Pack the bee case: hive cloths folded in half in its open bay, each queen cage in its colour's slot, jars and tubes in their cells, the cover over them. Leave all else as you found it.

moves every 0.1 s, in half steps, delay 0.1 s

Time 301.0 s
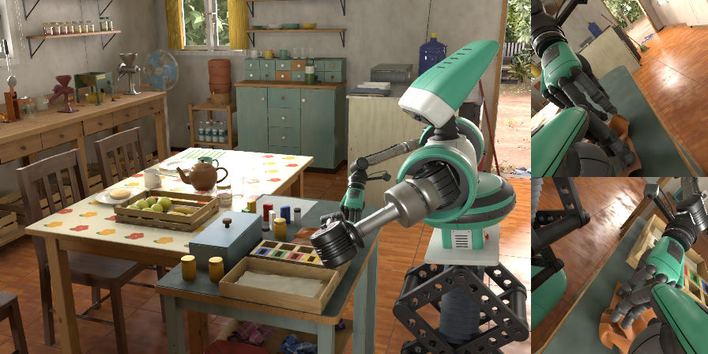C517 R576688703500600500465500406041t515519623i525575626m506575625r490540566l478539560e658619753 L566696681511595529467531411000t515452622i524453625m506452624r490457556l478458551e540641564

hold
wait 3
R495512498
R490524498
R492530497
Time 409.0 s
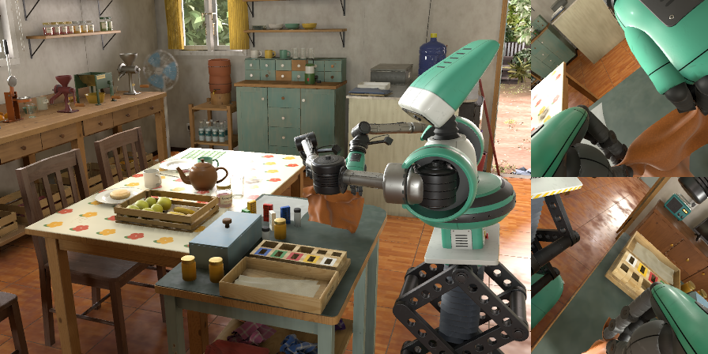C517 R577659710500600500465500406000t514537625i525548625m504549626r489543556l478542551e663611753 L543659723500600500465500406000t513466626i522451625m506450627r490457556l478458551e542614617

R491538473 L492536475
R491536471 L491538471e486516471
R490536469 L490536469e486512471
R487536469 L489536468e486512471
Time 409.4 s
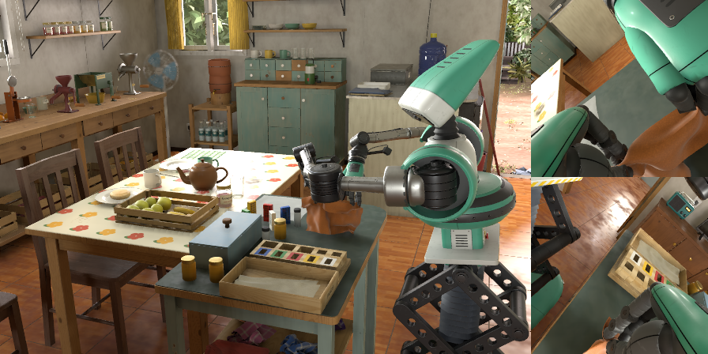C517 R576667705500600500465500406000t514537625i525548625m504549626r489543556l478542551e660614753 L542667718500600500465500406000t513466626i522451625m506450627r490457556l478458551e539618612

R488534466 L488536466
R488534466 L487534464
R487532464 L487532464
R486530462 L486532462
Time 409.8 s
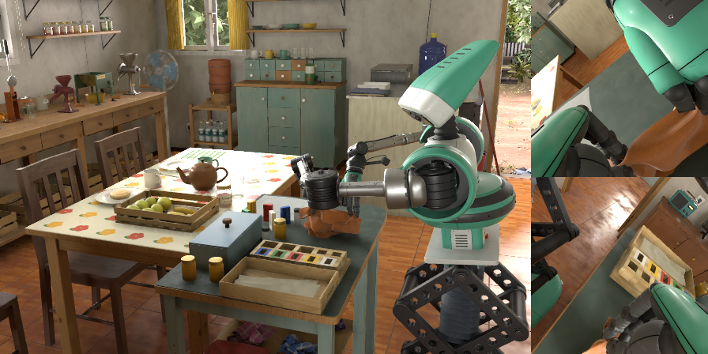C517 R573674698500600500465500406000t514537625i525548625m504549626r489543556l478542551e654617754 L539674711500600500465500406000t513466626i522451625m506450627r490457556l478458551e536621605

R485528460e467514500 L486530462
R485528460e464510500 L485526460
R485522460 L484522459
R486520458 L484520459
